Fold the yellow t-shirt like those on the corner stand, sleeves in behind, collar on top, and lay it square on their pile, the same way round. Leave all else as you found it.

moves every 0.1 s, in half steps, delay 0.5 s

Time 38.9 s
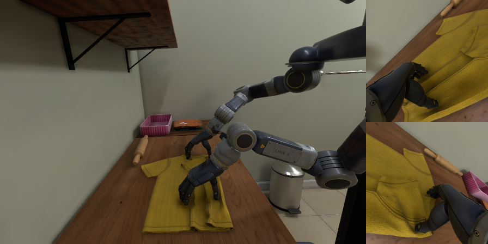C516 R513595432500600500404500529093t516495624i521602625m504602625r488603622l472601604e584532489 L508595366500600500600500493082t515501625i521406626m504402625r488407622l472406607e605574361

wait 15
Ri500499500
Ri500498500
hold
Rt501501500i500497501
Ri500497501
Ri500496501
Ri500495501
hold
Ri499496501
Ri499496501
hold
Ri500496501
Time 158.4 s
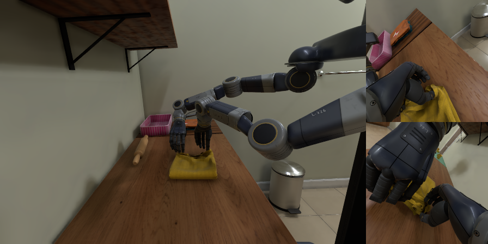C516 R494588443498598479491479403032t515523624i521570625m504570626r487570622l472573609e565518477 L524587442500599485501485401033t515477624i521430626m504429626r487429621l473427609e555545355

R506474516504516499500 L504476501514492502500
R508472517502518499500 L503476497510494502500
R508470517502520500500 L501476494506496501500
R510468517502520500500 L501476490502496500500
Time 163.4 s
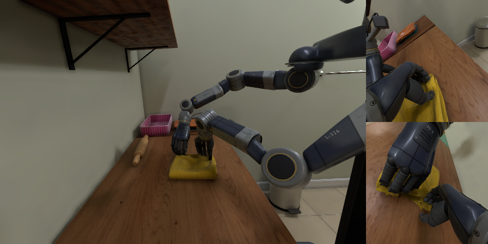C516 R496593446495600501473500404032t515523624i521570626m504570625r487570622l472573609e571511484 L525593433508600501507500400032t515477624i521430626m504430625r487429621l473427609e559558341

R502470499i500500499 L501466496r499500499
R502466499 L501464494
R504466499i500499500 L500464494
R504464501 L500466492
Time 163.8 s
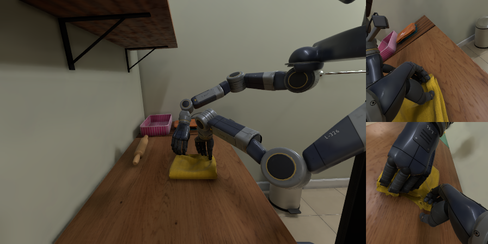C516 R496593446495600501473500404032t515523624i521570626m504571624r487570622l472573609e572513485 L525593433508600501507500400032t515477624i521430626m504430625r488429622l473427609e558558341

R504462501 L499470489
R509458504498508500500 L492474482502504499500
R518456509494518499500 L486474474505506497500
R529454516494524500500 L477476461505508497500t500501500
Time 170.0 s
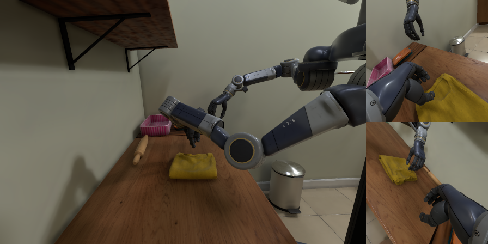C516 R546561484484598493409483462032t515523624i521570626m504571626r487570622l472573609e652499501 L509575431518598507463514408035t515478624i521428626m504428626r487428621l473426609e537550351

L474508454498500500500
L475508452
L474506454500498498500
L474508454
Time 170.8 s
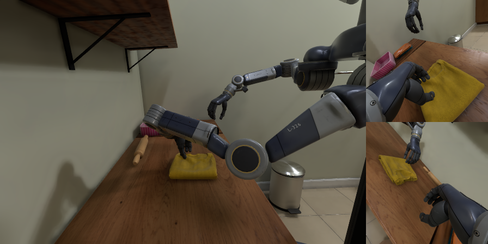C516 R545561484484598493409483462032t515523624i521570626m504571626r487570622l472573609e652498501 L498579412520598507464514408036t515479624i521428626m504427626r487427621l473425609e536551343

L485504471500498500500
L488504474
L494502484
L500500494
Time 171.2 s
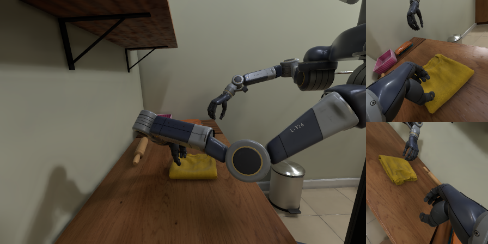C516 R545561484484598493409483462032t515523624i521570626m504571626r487570622l472573609e652499501 L492581403520598507465514407036t515479624i521428626m504427626r487427621l473425609e534550339

hold
hold
hold
hold
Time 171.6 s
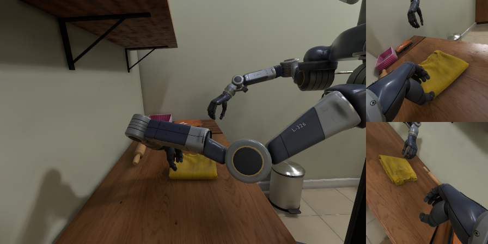C516 R545561484484598493409483462032t515523624i521570626m504571626r487570622l472573609e652499501 L489582397521598507466514407036t515479624i521428626m504427626r487427621l473425609e533548337

R497496495500500502500
R489492487497500505500
R475488475494500509500
R463480466491502512500e472500505
R452472455488504515500e466496506
R442466444484504521500e461502507
R436460434480506524500e455510507
R432454427475508525500e453506507
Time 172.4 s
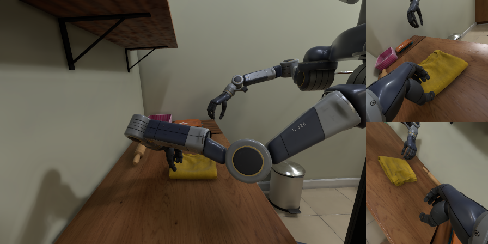C516 R544560483483598492410481462032t515523624i521570626m504571626r487570622l472573609e652499501 L489582397521598507466514407036t515479624i521428626m504427626r487427621l473425609e533548337

R431450423471510524500e445506505
R431448421467512523500e439512503
R434444417464516522500
R438448418462518519500
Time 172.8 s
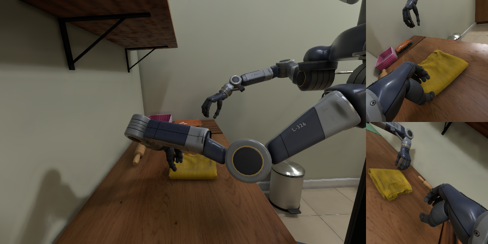C516 R533554474471594483412467466032t515523624i521570626m504571626r487570622l472573609e645499503 L489582397521598507466514407036t515479624i521428626m504427626r487427621l473425609e533548337

R444454422461522515500
R451462426461524509500e424512489
R458474429460526502500e423516485
R467490436462528496500e421516478
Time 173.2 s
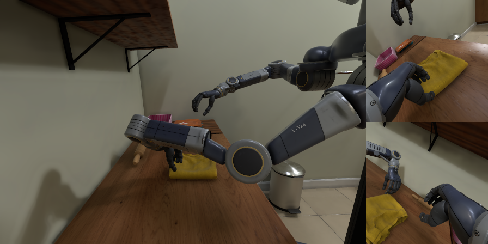C516 R517543457454582467417447482032t515523624i521570626m504571626r487570622l472573609e634500503 L489582397521598507466514407036t515479624i521428626m504427626r487427621l473425609e533548337

R473506446465532491500e422518474
R474520463469538484500e422514468
R479536478475542477500e424510464
R489552485480542472500e428510459
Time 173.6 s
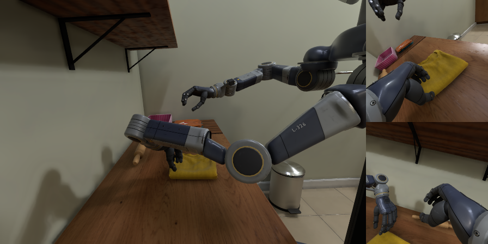C516 R505534441441567455422437508032t515523624i521570626m504571626r487570622l472573609e619502502 L489582397521598507466514407036t515479624i521428626m504427626r487427621l473425609e533548337

R504564483488542468500e432510458
R521568481492540465500e434508452 Le494492499
R534568480499536463500e440506452
R547566479504532462500e445506449 L502498499500500500500
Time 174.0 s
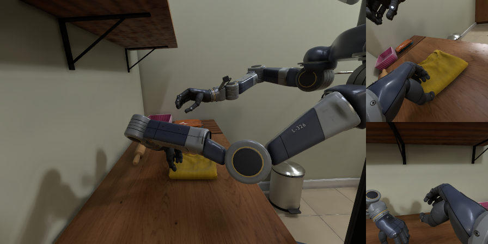C516 R497534427433557452426451546032t515523624i521570626m504571626r487570622l472573609e602505496 L489582397521598507466514407036t515479624i521428626m504427626r487427621l473425609e533549337

R556562481508528461500e452506453 L502500499
R562552485511524464500e458506454 Le497492503
R566546486515522467500e463506458
R563538487516518469500e468508457 Le500500502
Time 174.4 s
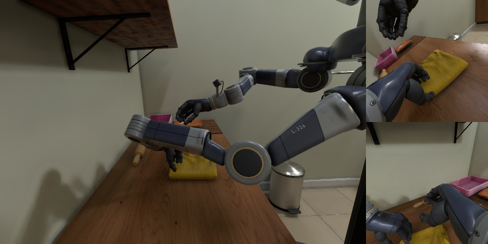C516 R497548424435568466436474572032t515523624i521570626m504571626r487570622l472573609e587507487 L489582397521598507466514407036t515479624i521428626m504427626r487427621l473425609e533548337

R558524490516514471500e473504462
R553520493515510475500e479506470
R545512495513508481500e482504475
R536508495510506484500e487504480
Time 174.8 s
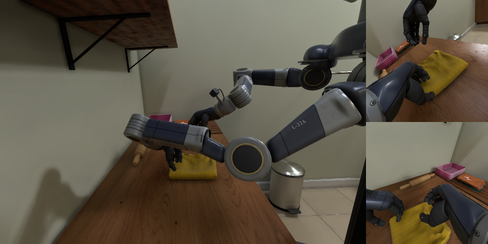C516 R507560421449584480446486583032t515523624i521570626m504571626r487570622l472573609e577508477 L488582397521598507466514407036t515479624i521428626m504427626r487427621l473425609e533547336

R526502496507504487500e491504487
R517500498e496500491
R508500500502502499500
hold
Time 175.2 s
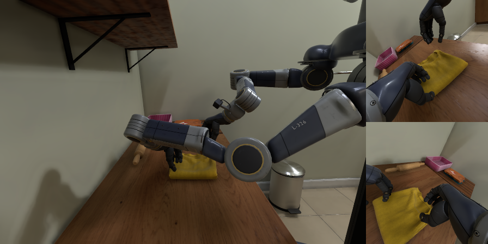C516 R521569419468595496454488588032t515523624i521570626m504571626r487570622l472573609e571509469 L489582397521598507466514407036t515479624i521428626m504427626r487427621l473425609e533547336

hold
hold
hold
R502500500
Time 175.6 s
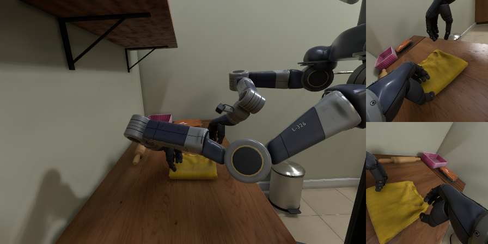C516 R528571418478597504456487589032t515523624i521570626m504571626r487570622l472573609e569510465 L489582397521598507466514407036t515479624i521428626m504427626r487427621l473425609e533548336

R501500502
hold
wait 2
R500504492500502500500t500498500i500502500m500502500r500502500l501502500e494500490
R496508483500504500500e487496476
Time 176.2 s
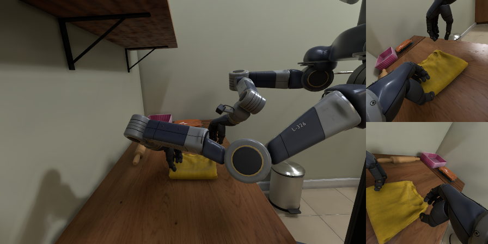C516 R529571418478597505457486589032t515523624i521570626m504571626r487570622l472573609e569510465 L489582397521598507466514407036t515479624i521428626m504427626r487427621l473425609e533548336

R494510476500508500500l500501500e484486467
R492510473500508500500e483494463
R489512470500510500500e484512465
R489514470500510500500e485516461
R490516466500510500500e486518459
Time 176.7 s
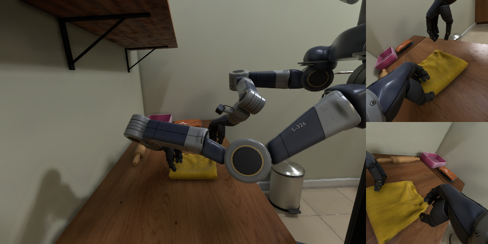C516 R529571418478598505457486589033t515523624i521571626m504571626r487571622l472574609e568510464 L489582397521598507466514407036t515479624i521428626m504427626r487427621l473425609e533548336

R489514464500512500500e487518455
R489516464500512500500e489520456
R490514466500510502500e490518456
R490516466500510500500e492518457
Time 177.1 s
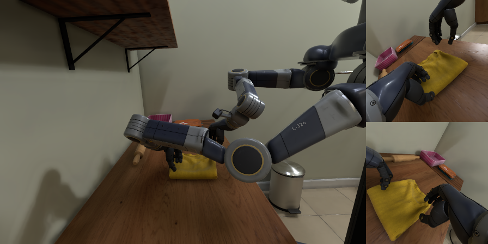C516 R526574412479598506463486592036t515521624i521572626m504572626r487572622l472575609e565510456 L489582397521598507466514407036t515479624i521428626m504427626r487427621l473425609e533547336

R489514468500510500500e493512455
R491512471500510500500
R490510473500510502500
R493510478498508501500
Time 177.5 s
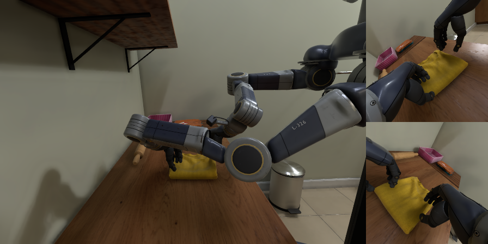C516 R523577405480598508471486595036t515521624i521572626m504572626r487572622l472575609e562513446 L488582397521598507466514407036t515479624i521428626m504427626r487427621l473425609e533547336

R496508483500506500500
R499504489500502500500
hold
hold
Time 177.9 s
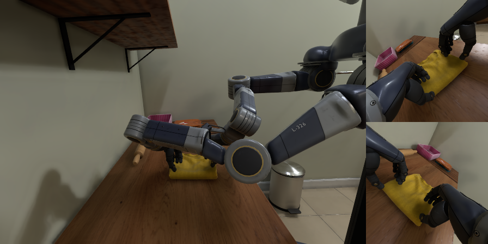C516 R521581398481598510478486597036t515521624i521572626m504572626r487572622l472575609e560517437 L489582397521598507466514407036t515479624i521428626m504427626r487427621l473425609e533548336

hold
hold
R502504500 L502504500
R502510500 L502510500
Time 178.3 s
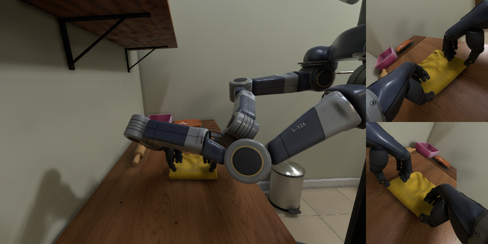C516 R519583394481598511483486598036t515521624i521572626m504572626r487572622l472575609e560519431 L488582397521598507466514407036t515479624i521428626m504427626r487427621l473425609e533548336

R502514500 L504516501
R502516500 L504518501
R502520500 L504520501
R503520503 L504522501
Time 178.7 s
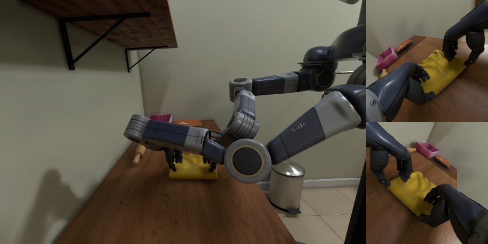C516 R519583394481598510482486597036t515521624i521572626m504572626r487572622l472575609e560519431 L488582397521598507466514407036t515479624i521428626m504427626r487427621l473425609e533548336

R503520503 L502522499
R502520500e501506494 L502520500
R502520500e501506494 L504520501
R504518501e501508496 L504520501
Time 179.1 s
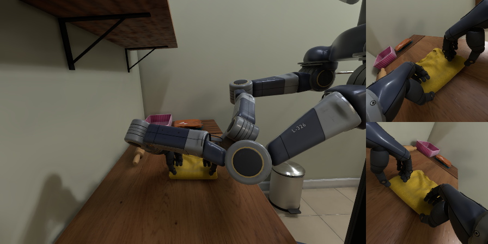C516 R519586394481598510482486597036t515521624i521572626m504572626r487572622l472575609e560521431 L488586397521598507466514407036t515479624i521428626m504427626r487427621l473425609e533549337

R502516500 L502516500
R502512500r500501500 L502512500
R501508502
hold
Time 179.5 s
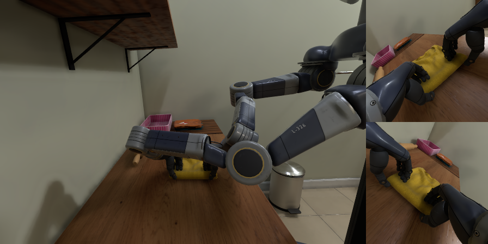C516 R519591394481598510482486597036t515521624i521572626m504572626r487572622l472575609e560523430 L488591397521598507466514407036t515479624i521428626m504427626r487427621l473425609e534549337

R502504500r500501500
hold
Lr500500501
Rt500504500i500495500m500496500r500496500l500495500 Lt500496500i500505500m500504500r500504501l500503500
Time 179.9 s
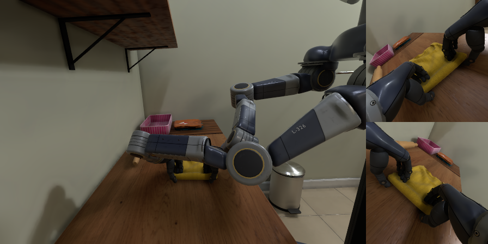C516 R519594394481598511483486597036t515521624i521572626m504572625r487572622l472575609e561524429 L488594396521598507466514407036t515479624i521428626m504428625r487427621l473425609e534550338

Rt500505500m500495500 Lt500495500i500506500m500505500r500505500l500504500
Ri500494500r500495500l500495500 Lt500495500i500506500r500506500
Rt500504500i500494500m500495500r500495500l500495500 Lt500496500i500506500m500505500r500506500l500505500
R502504499t500504500i500494500r500495500l500495500 Lt500496500i500506500m500505500r500506500l500505500
Rt500504500i500493499m500496500r500495500l500495500 Lt500496500i500507499m500505500r500506500l500505500
Rt500504500i500493499m500496500r500495500l501495500 Lt500496500i500507499m500505500r500506499l500505500
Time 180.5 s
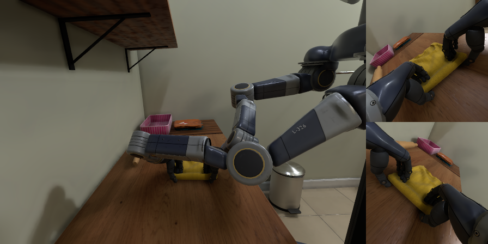C516 R519594394481598511483486597034t515522624i521571626m504572625r487572621l472573609e561525429 L488594397521598508466515407034t515478624i521429626m504429625r487428622l473426609e534550338

Rt500504500i500493499m500496500r500495500l501495500 Lt500496500i500506500m500505500r500506499l500506500
Rt500504500m500496500r500495500l500495500 Lt500496500i500505500m500505500r500506500l500506500
Rt500505500i500494500m500496501r500494500l500495500 Lt500495500i500506500m500505500r500505500l500506500
Rt500505500m500496501r500494500l500495500 Lt499495500i500507500m500505500r500506500l500506500
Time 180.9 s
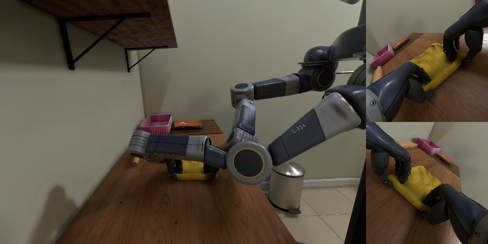C516 R519594394481597511483485597022t515528624i521564626m504567625r487566622l472566609e561524429 L489594397521598508466515407021t515471624i521437626m504435625r487435622l473433610e534550338

Rt499506499i500493499m500495500r500494500l500495500 Lt499494500i500507499m500505500r500507499l500506500
Rt499507500i500492499m500494500r500493499l500495500 Lt499493500i500509498m500506500r500507499l500506500
Ri500492499m500494500r500493499l500495500 Lt499496499i500506498m500506499r501507499l500506500
Rt500505499i499495499m500499500r501498499l500498500 Lt500486496i499509497m500504498r501507500
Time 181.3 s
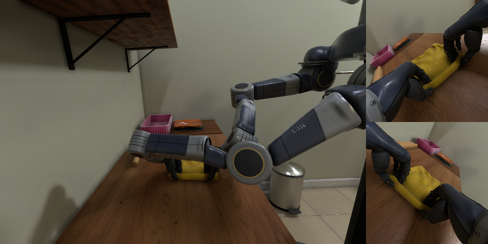C516 R519594394481597511483485597014t515532625i521558626m504563625r487562622l472559609e561524429 L489594397521598508466515407012t516468625i521443626m504439625r487441622l472440610e534550338

Rt501522492i498486495m500493497r501497499l500497500 Lt502470488i498517493m500507496
Rt503536483i497478490m500488495r501495498 Lt504457479i497525489m500510495r500504499
Rt505544476i497472487m500485494 Lt505456476i496527487m500511495r501508496
Rr501495498 Lt504456476
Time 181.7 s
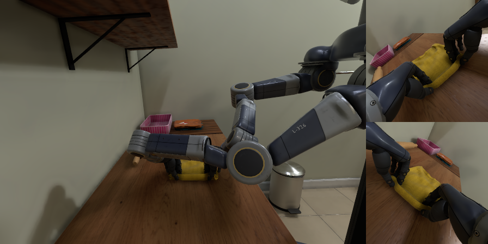C516 R519594394481597511483485597009t515533625i522555627m504560626r487557622l472554609e561524429 L489594397521598508466515407008t516467626i521446627m504442626r487446622l472447610e534550338

Li496526487
hold
Li496527486m501510495
hold
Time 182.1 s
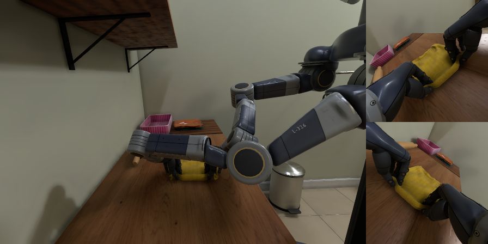C516 R519594394481597511483485597004t516536625i522554627m504557625r488554622l472550609e561524429 L489594397521598508466515407003t517465626i524447626m504445625r487450623l472451610e534550338

hold
Lt505456476
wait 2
Li495528486
hold
R506498500500500500500 L502498500500500500500
R505488503502500500500 L503486503502500499500
R506478508504500501500 L503476505505500497500
R506470508506500501500 L504468507507498498500
R508464510508500502500 L506464510507498498500
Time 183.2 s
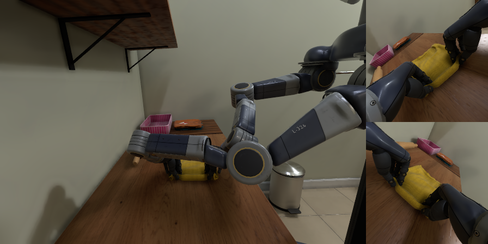C516 R519594394480597511483486597003t515536625i521553626m503556625r488551621l472549609e561524429 L489594397521598508466515407002t517464625i523447627m503447624r488455620l472451610e534550338

R507462512508500502500 L508462510507500498500
R507462514506500501500e498476510 L507460514
R506462516506500500500e498472510 L506460516504500499500
R506460518e497464512 L508458518504500499500
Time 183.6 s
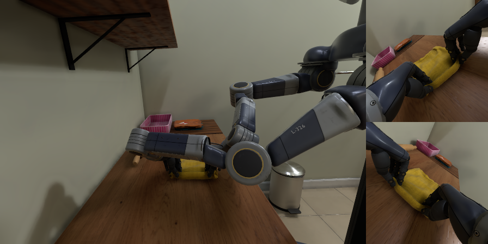C516 R519591395480597513482484597003t515536625i521553626m503555625r488550620l472549609e560523430 L489591397522597509466517408002t517464625i522446627m503447624r488457620l472451610e534550338

R507458520504500501500e498454514 L508458518504500499500
R509458523504500501500e500448515 L509458521504498499500e496484507
R510458525504500501500e502446515 L509458523e493488511
R510460527e505446520 L510460527502498499500e492490515
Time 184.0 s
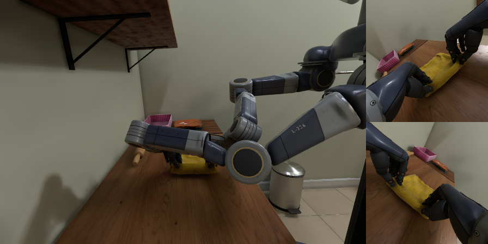C516 R520582398479596518483478596003t515536625i521553626m503555625r488550620l472549609e560519431 L489582400523596514466522408002t517463625i522446627m503447624r488457619l472451610e534549338

R509458531502498500500e507444520 L509456531
R510458534e511440521 L511458532502498499500
R510458534502498499500e513442520 L511458530
R511460532502498499500e517442521 L513460530502498500500
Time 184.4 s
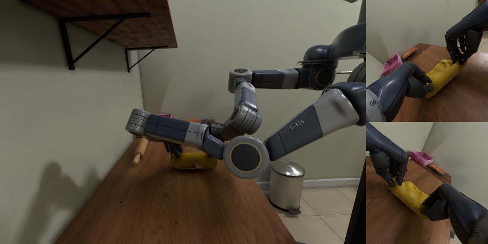C516 R521574402479595521483475595003t515536625i521553626m503555625r488550620l472549609e560509434 L490574404524595517467525409002t517463625i522446627m503447624r488457619l472451610e533547339

R512462532502498500500e520444519 L511462530502498500500
R513462530502498500500e519454523 L512464526502496500500
R512464528500496500500e518464527 L513464524
R512466526500496500500 L513466520500496500500
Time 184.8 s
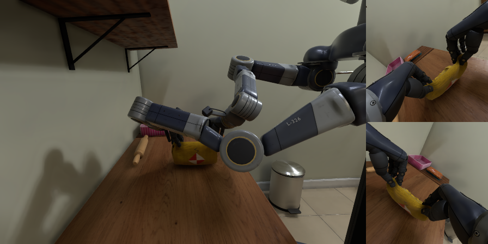C516 R523565409478595522481474595003t515536625i521553626m503555625r488550620l472549609e561497438 L492564411525595519469527409002t517463625i522446627m503447624r488457619l472451610e532544342

R512468526500494500500 L513468520500494500500
R512470526500494500500e517486537 L512470518500492500500
R513472524500492500500e516500543 L513470516500492500500
R513474524500492500500e513508545 L514472512500492500500
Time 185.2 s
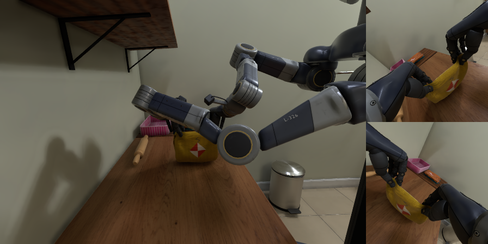C516 R525556416478595523480472594003t515536625i521553626m503555625r488550620l472549609e565485443 L494556417524595521470528409002t517463625i522446627m503447624r488457619l472451610e531542345

R513474522500490500500e513510545 L514474510500490500500
R513476520500490500500e514512543 L514476510500490500500
R512480519502490500500e516504535 L513480507500490500500
R510482517502492500500e517498531 L513482507500492500500
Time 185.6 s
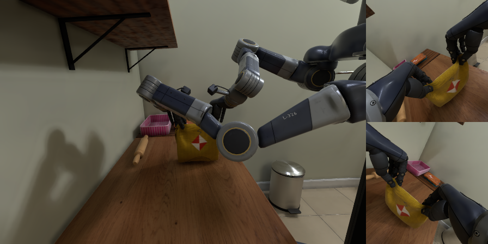C516 R527550421477595521475473593003t515536625i521553626m503555625r488550620l472549609e569479450 L496550421524595522475528407002t516463625i522446627m503447624r488457619l472451610e531541347

R511482515500492500500e516500527 L511482505500492500500
R511484513500492500500e515504529 L511486505500492500500
R509488513500492500500e513506524 L510488502500494500500
R507494506e507506514 L508492502500496500500
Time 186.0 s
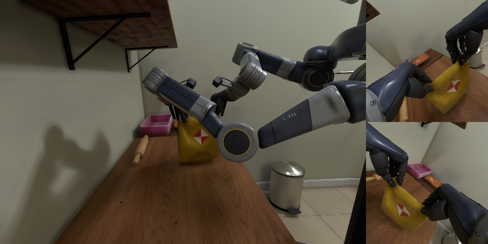C516 R529544426475595520468473591003t516536625i521553626m503555625r488550620l472549609e573481460 L499544424522595523481527406002t516463625i522446627m502447624r488457619l472451610e531541347

hold
hold
hold
R502498500
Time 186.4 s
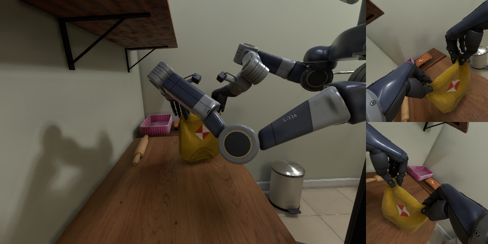C516 R531541430474595518463473589003t516536625i521553626m503555625r488550620l472549609e576481466 L501541425521595524487527405002t516463625i522446627m502447624r488457619l472451610e532542347

R502498500
hold
hold
hold
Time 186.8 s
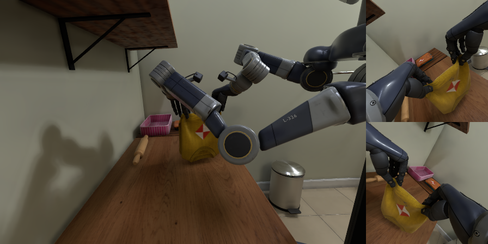C516 R531541430474595518462473588003t516536625i521553626m503555625r488550620l472549609e577481468 L501540426520595525488527404002t516463625i522446627m502447624r488457619l472451610e532543347

hold
hold
hold
hold
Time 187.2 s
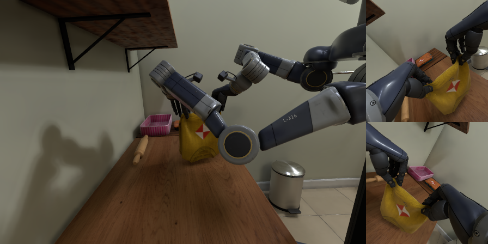C516 R531540430474595518462473588003t516536625i521553626m503555625r488550620l472549609e577481468 L501540426520595525488527405002t516463625i522446627m502447624r488457619l472451610e532543347

hold
hold
hold
hold
